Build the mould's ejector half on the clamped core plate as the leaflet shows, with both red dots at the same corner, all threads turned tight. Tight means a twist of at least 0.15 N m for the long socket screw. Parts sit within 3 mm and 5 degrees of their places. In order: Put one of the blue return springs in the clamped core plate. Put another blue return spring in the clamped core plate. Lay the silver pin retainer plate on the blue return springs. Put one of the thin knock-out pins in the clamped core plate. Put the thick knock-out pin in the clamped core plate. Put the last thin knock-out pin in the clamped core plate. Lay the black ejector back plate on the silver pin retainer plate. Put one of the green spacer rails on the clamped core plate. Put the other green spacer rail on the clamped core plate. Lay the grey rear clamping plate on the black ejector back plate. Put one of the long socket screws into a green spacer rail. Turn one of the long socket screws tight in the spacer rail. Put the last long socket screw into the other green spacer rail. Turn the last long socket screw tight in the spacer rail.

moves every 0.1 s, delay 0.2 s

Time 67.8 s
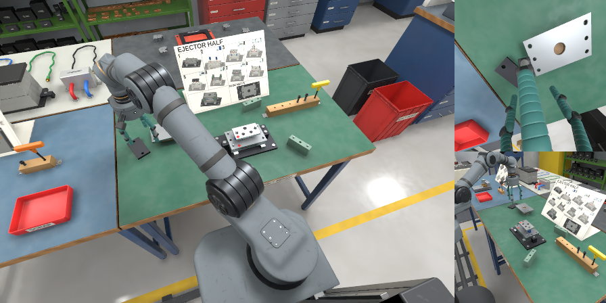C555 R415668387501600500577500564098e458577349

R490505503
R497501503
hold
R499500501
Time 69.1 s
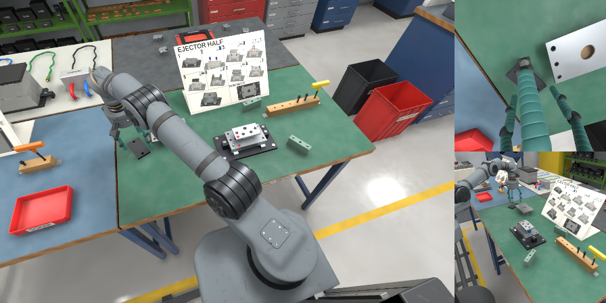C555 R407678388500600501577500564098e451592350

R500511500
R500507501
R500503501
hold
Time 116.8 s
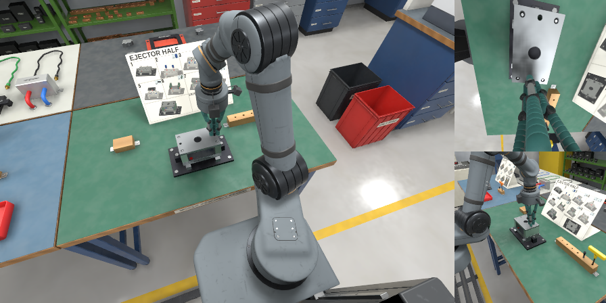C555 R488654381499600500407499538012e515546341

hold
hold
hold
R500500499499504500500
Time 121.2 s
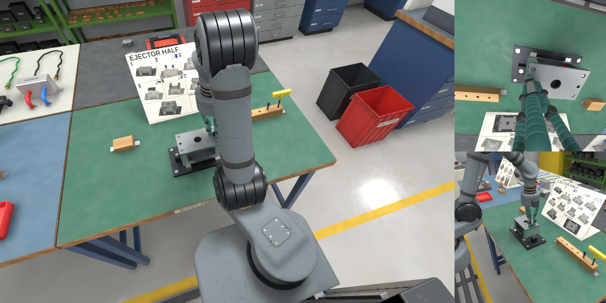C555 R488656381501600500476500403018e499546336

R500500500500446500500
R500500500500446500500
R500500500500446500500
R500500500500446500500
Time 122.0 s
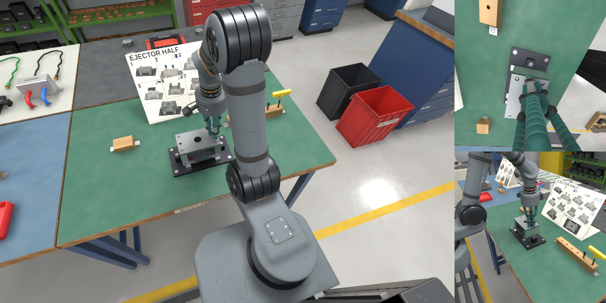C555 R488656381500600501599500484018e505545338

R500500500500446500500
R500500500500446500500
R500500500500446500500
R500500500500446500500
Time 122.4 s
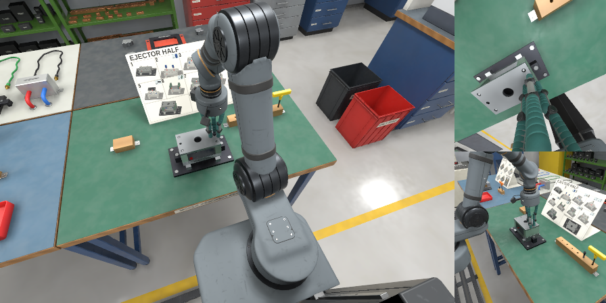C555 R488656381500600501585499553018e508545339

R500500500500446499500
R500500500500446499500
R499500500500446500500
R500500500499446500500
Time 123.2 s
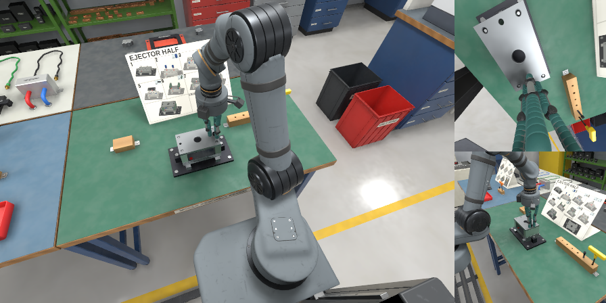C555 R488656381500600500440500580018e512546341

R500500500500469500500
R500500500500489500500
hold
hold
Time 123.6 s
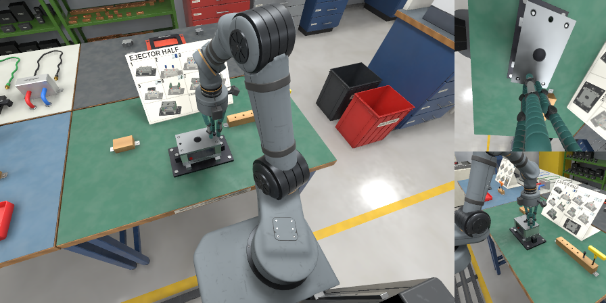C555 R488656381500600500403500524018e514547342

R500500500500500500482
hold
hold
hold
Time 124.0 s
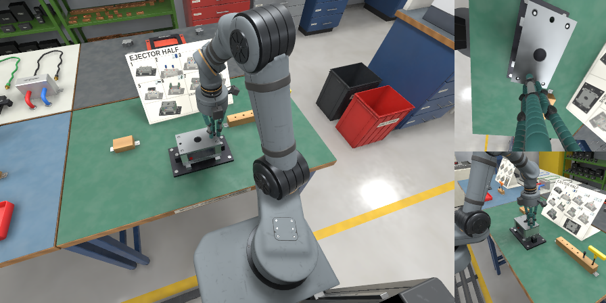C555 R488656381500600500403500522015e514547342

hold
hold
R500500499500504500500
R500500499500524500500
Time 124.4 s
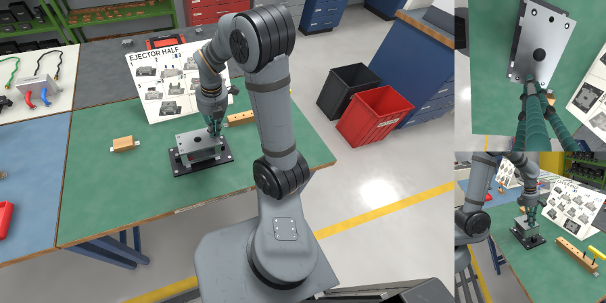C555 R488656382500600500403500522012e514547342

R500500499500544500500
R500500499499553501500
R500500499499554501500
R500500499499554500500
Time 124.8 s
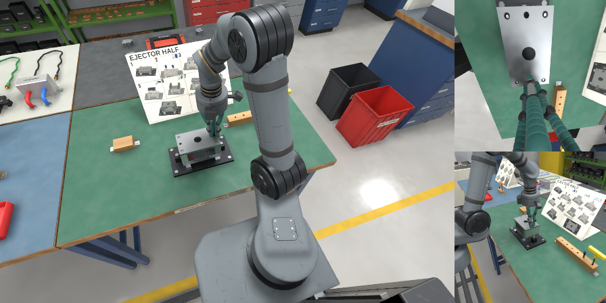C555 R488656382500600500416500554011e513546341

R500500499499554500500
R500500499500555501500
R500500499500555501500
R500500499499554501500
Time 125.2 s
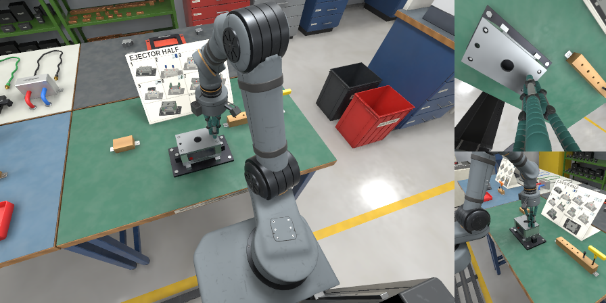C555 R488656382500600500483500599011e512546341

R500500499499554501500
R501500499499554501500
R501500499500554500500
R501500499500554500500
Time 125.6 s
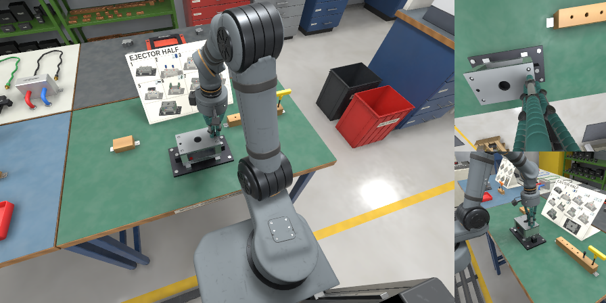C555 R488656381500600501569500572011e509545340

R501500499500554501500
R501500499499554501500
R501500500499554500500
R501500500500555500500
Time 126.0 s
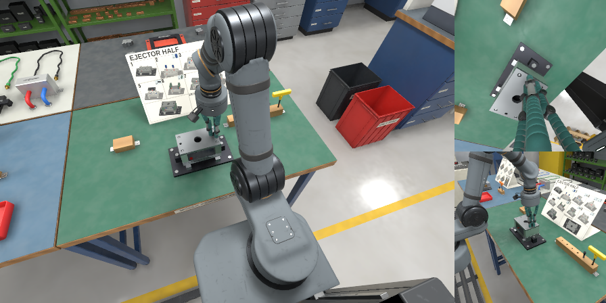C555 R488656382500600501600500498011e507545339

R501500499500555500500
R501500500500554500500
R501500500500554500500
R501500500500554501500
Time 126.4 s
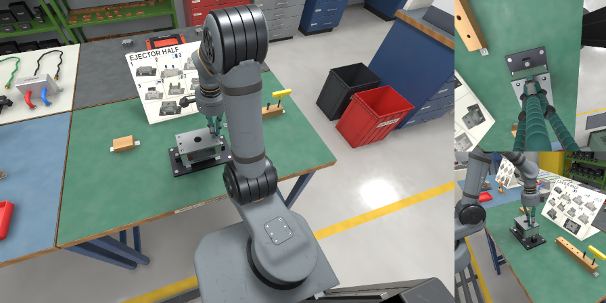C555 R488656382501600500566500425011e504545338

R501500500500554501500
R501500500500554500500
R501500500500554500500
R501500500500554500500
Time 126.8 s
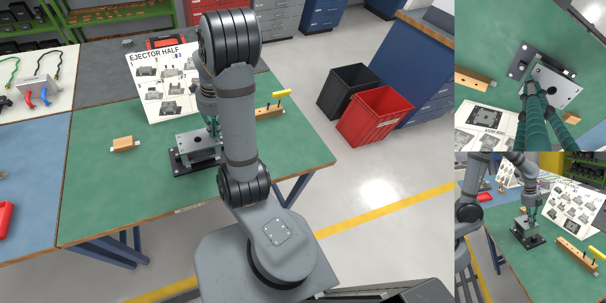C555 R488656382500600500490500401011e501546337

R501500500499554500500
R501500500500554500500
R501500500500550500510
R501500500500531500506
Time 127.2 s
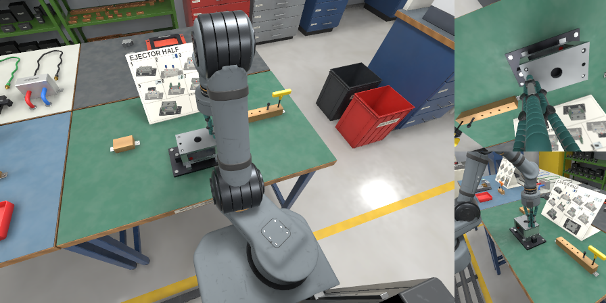C555 R488656382500600499420499440011e499546336

R501500500500511500500
hold
R499500500500496500500
R499500500500476500500
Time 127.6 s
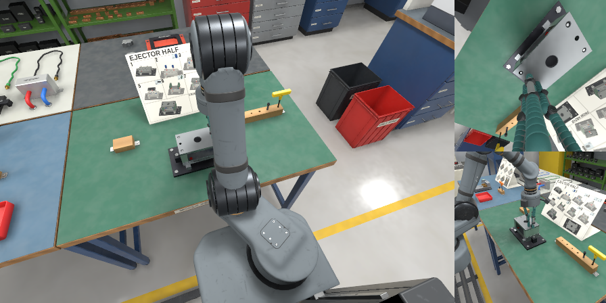C555 R488656382500600500403500475018e497547336

R500500500500456500500
R501500500500447500500
R500500500500446500500
R499500500500446499500
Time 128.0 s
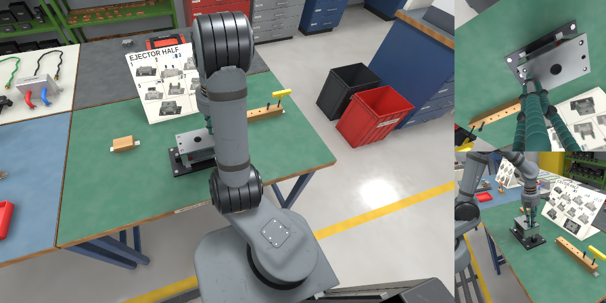C555 R488656382500600499424499435018e498547336

R500500500500446499500
R500500500500446500500
R500500500500446501500
R500499500500446500500
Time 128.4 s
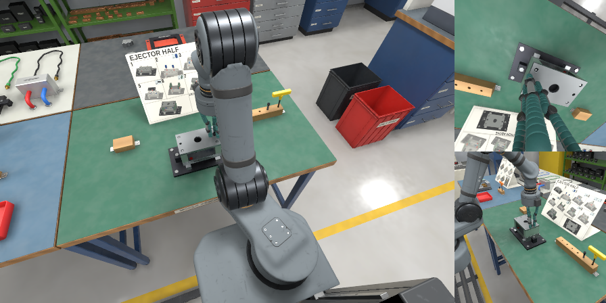C555 R488656382501600499486500401018e500546337

R500500500500446500500
R500500500500446500500
R500500500500446500500
R500500500500446500500
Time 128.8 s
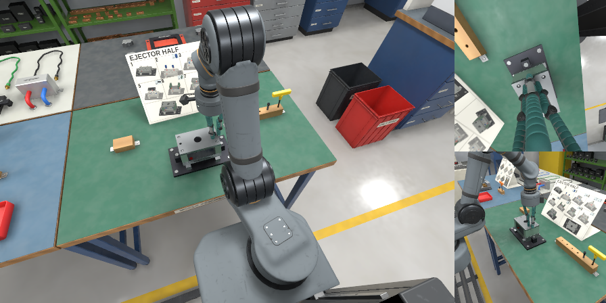C555 R488656382501600500571500429018e502545338

R500500500500446500500
R500500500500446500500
R500500500500446499500
R500500500500446499500
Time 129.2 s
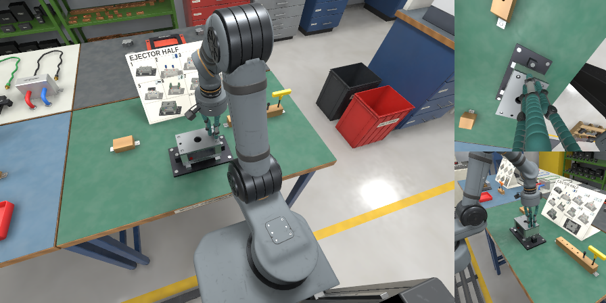C555 R488656382500600501600500504018e505545339

R500500500500446500500
R500500500500446500500
R500500500500446500500
R500500500499446500500
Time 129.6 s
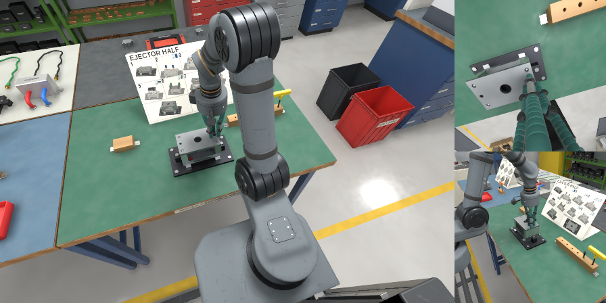C555 R488656382500600501564499577018e508545339

R500500500500446499500
R500500500500446500500
R499500499500446500500
R500500500500446500500
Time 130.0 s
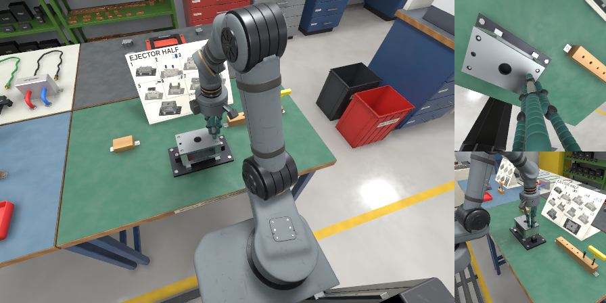C555 R488656381500600501487499599018e511546340

R500500500500446500500
R500500500500446499500
R500500500500450499500
R500500500500469500500
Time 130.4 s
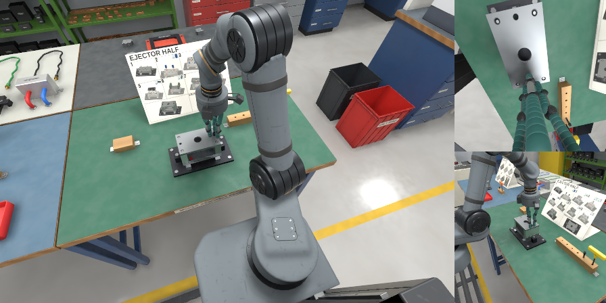C555 R488656381499600500418500558018e513546341

R500500500500489501500
hold
hold
R500500500500501500482
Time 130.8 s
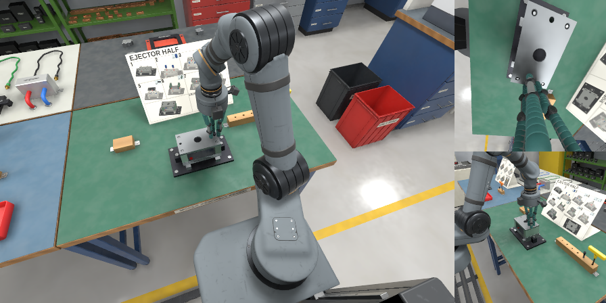C555 R488656382499600500403499523018e514547342

hold
hold
hold
hold
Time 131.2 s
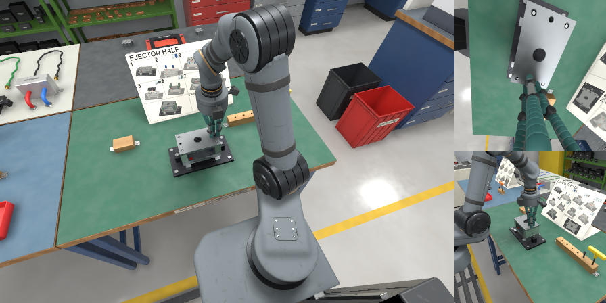C555 R488656382499600500403499523013e514547342

hold
R500500499500503500500
R500500499500522500500
R500500499500543500500
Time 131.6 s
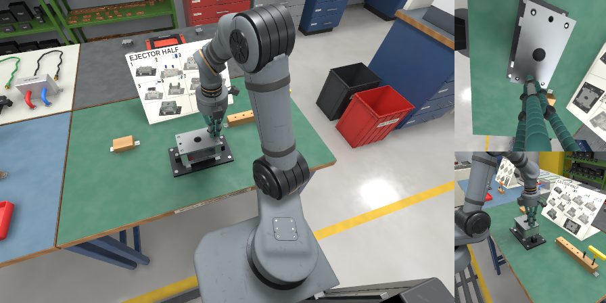C555 R488656382499600500403499523012e514547342

R500500499499553500500
R500500500499555500500
R500500500500555501500
R500500500500554501500
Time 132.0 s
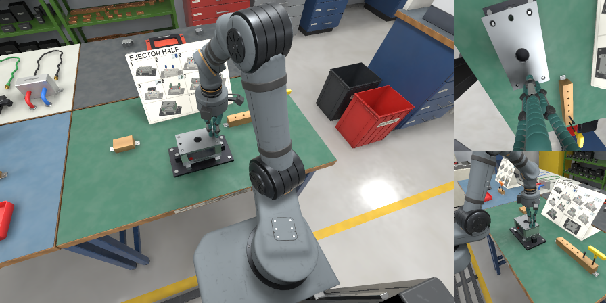C555 R488656382500600500437500577011e513546341

R500500500499554501500
R500500500499554501500
R500500500500554500500
R500500500500554500500
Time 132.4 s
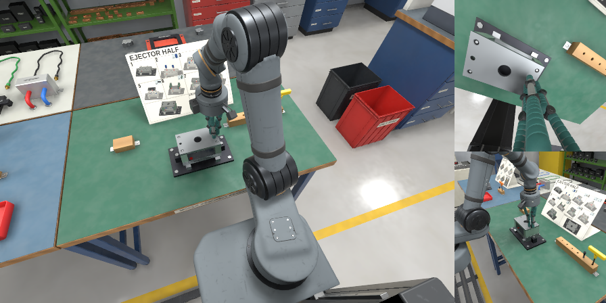C555 R488656382500600500514500599011e511546341

R500500500500554501500
R500500500500554501500
R500500500500554501500
R500500500500554501500
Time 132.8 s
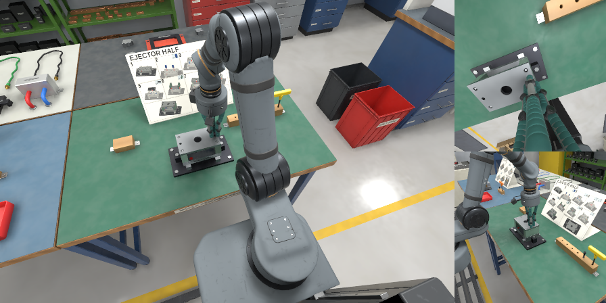C555 R488656382500600501582499557011e508545340

R501500500500554501500
R501500500500554501500
R501499500500554500500
R501499500500554500500
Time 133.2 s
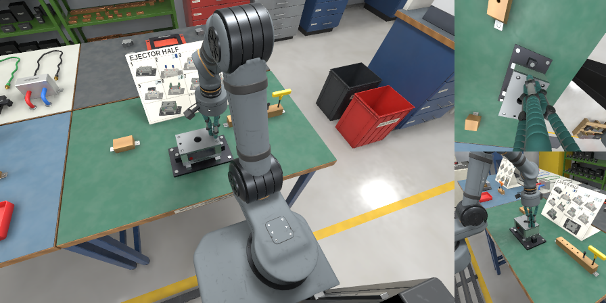C555 R488656382500600500597500478011e506545339

R501499500500554500500
R501499500500554501500
R501499500500554501500
R501499500500554500500
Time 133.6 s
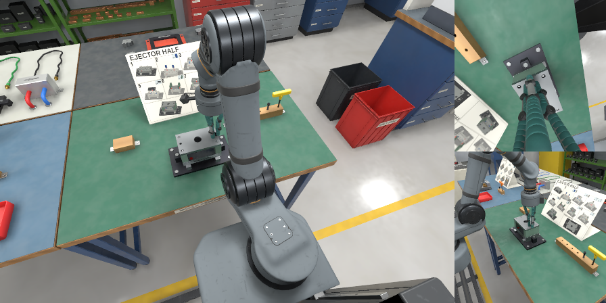C555 R488656382501600500550500413011e503545338

R501499500500554500500
R501499500500554500500
R501499500500554500500
R501499500500554500500
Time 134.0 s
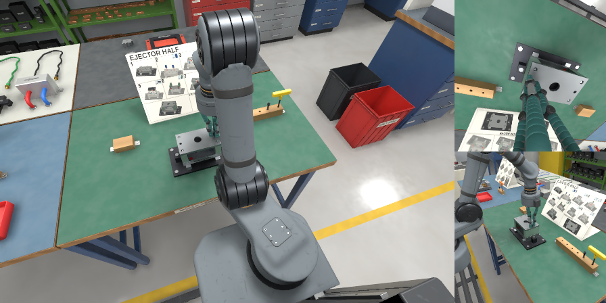C555 R488656382500600500480500402011e500546337

R501499500500554501500
R501499500500551501510
R501499500499531500506
R501499500500510500500
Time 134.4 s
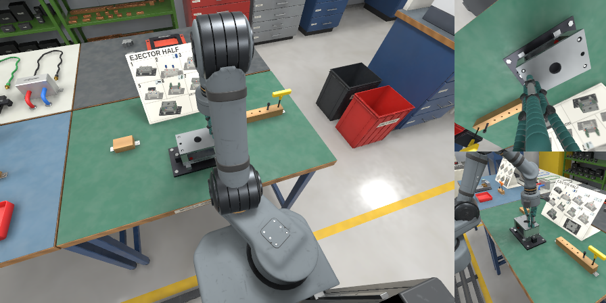C555 R488656382500600500414500449011e498546336

R500500500500501500500
R499500500500496500500
R499500500500477499500
R500500500500456499500
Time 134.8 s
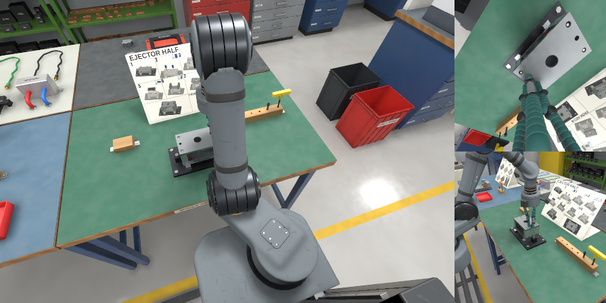C555 R488656382499600500403499474018e497547335

R500500500500447500500
R500500500500446500500
R500500500500446500500
R500500499500446500500
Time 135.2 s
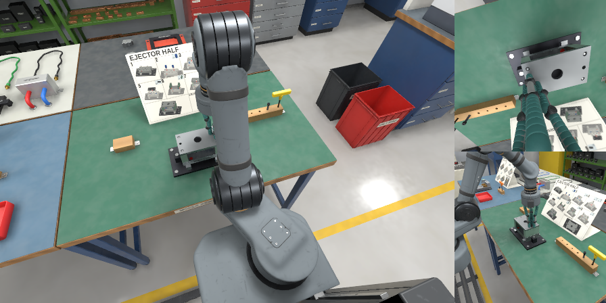C555 R488656382500600500439500421018e498546336

R500500500500446500500
R500500500500446500500
R500500500500446499500
R500500500500446500500
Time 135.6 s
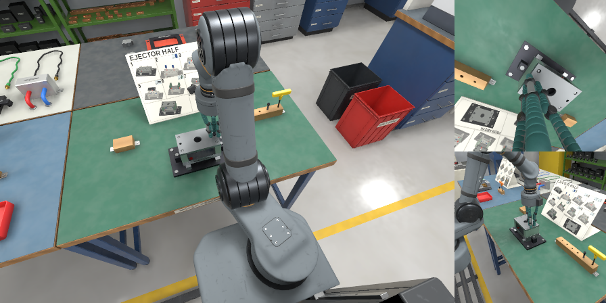C555 R488656382500600500517500401018e501546337

R500500500500446500500
R500500500500446500500
R500500500500446500500
R500500500500446500500
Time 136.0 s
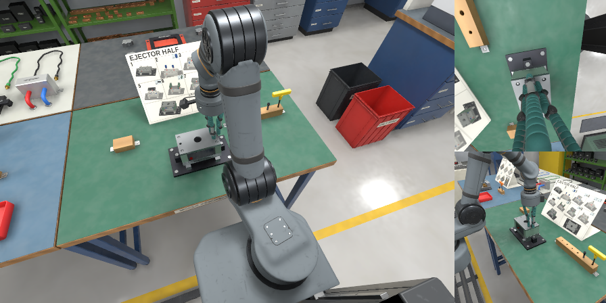C555 R488656382501600500584500446018e503545338

R500500500500446500500
R500500500500446500500
R500500500500446499500
R500500500500446499500
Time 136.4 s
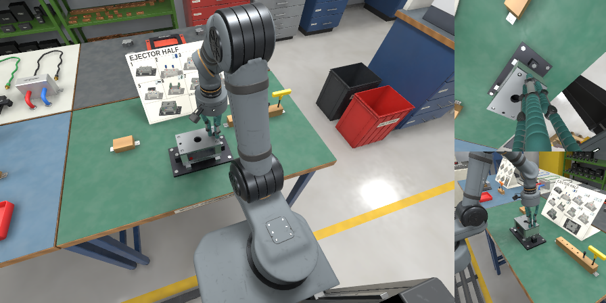C555 R488656382500600501597500525018e506545339

R499500500500446500500
R499500500500446500500
R500500500500446500500
R500500500500446500500
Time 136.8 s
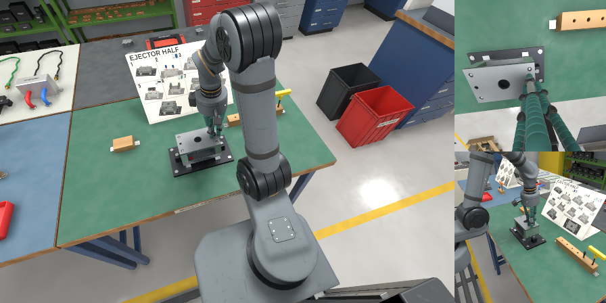C555 R488656382500600501547499588018e509545340

R500500500500446499500
R500500500500446499500
R500500500500446500500
R500500500500446500500
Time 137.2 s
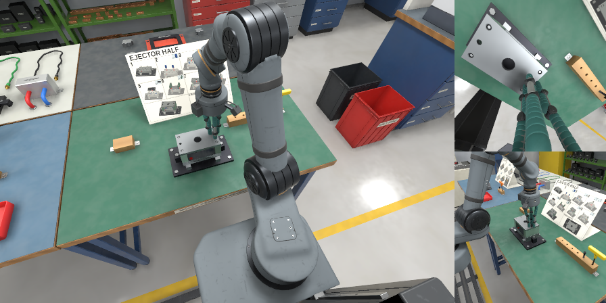C555 R488656382500600501467499594018e511546341

R500500500500446500500
R500500500500450499500
R500500500500469500500
R500500500500489500500
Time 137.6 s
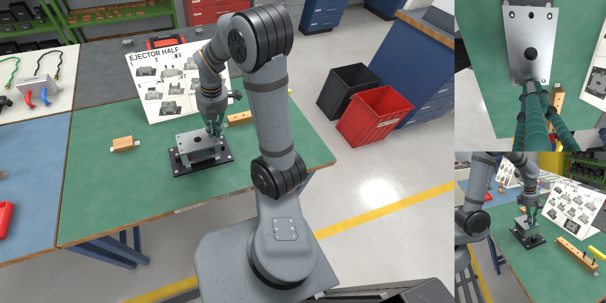C555 R488656382499600500409500540018e513546342

hold
hold
R500500500500501500482
hold
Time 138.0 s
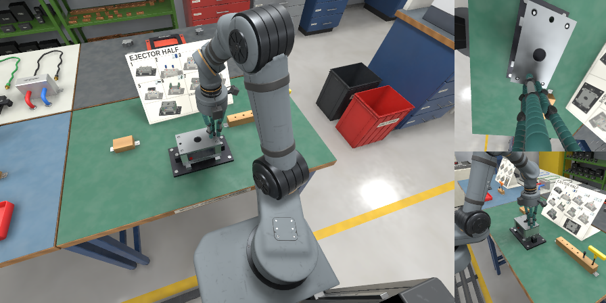C555 R488656382500600500403500523018e514547342

hold
hold
hold
hold
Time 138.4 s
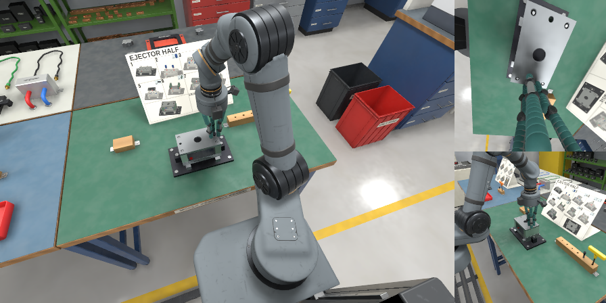C555 R488656382500600500403500523016e514547342

hold
hold
R500500500500503500500
R500500500500522500500
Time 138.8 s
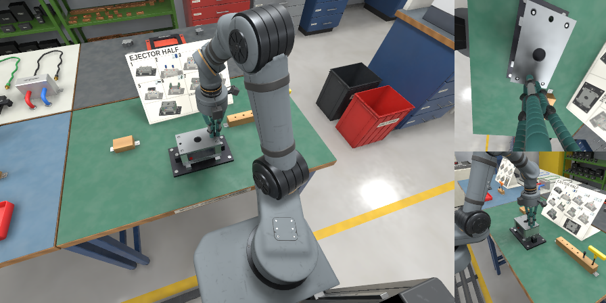C555 R488656382500600500403500523012e514547342

R500500500500543501500
R500500500500553501500
R500500500499554501500
R500500500499554500500
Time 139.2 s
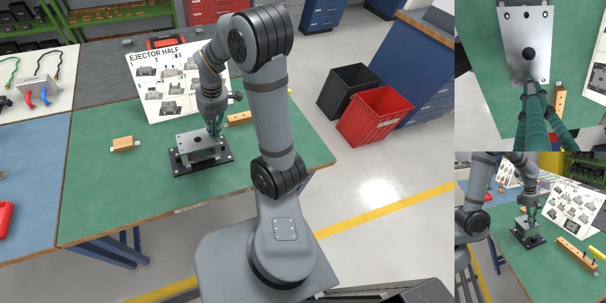C555 R488656382499600500422499563012e514546342

R500500500499554500500
R500500500500554501500
R500500500500554501500
R500500500500554501500
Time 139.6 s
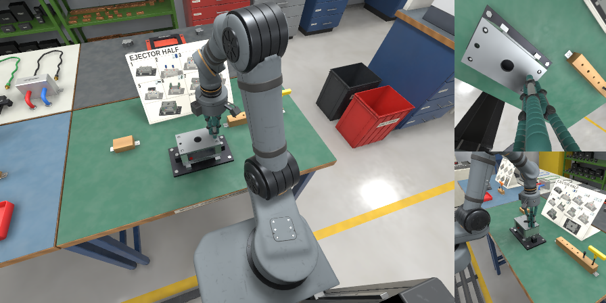C555 R488656382500600500493500600012e511546341

R500500500500554500500
R500500500499554501500
R500500500500554501500
R500500500500554500500
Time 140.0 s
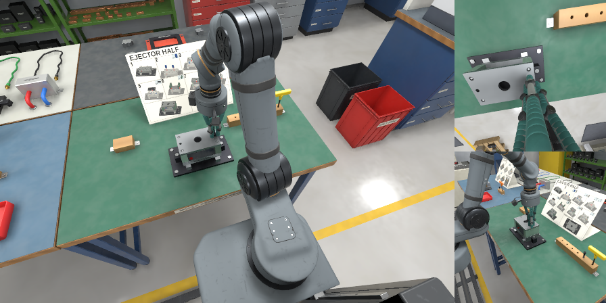C555 R488656382500600501569499573012e509545340

R501500500500554500500
R501500500500554501500
R501500500500554501500
R501500500500555500500
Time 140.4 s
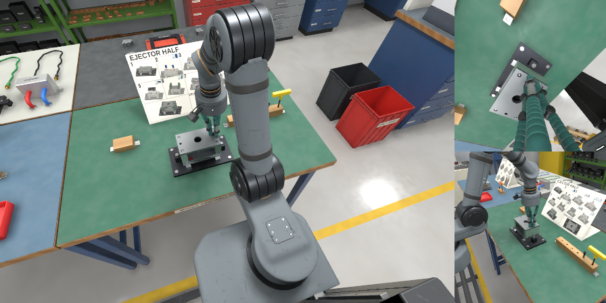C555 R488656382501600500600499498011e506545339

R501500500500555500500
R501499500500554500500
R501499500500554500500
R501499500500554500500
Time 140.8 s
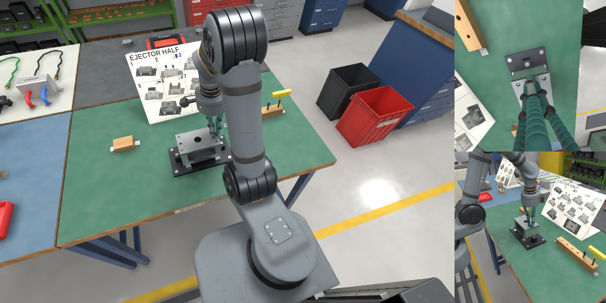C555 R488656382500600500566500425011e504545338

R501499500500554500500
R501499500500554500500
R501499500500554500500
R501499500500554500500
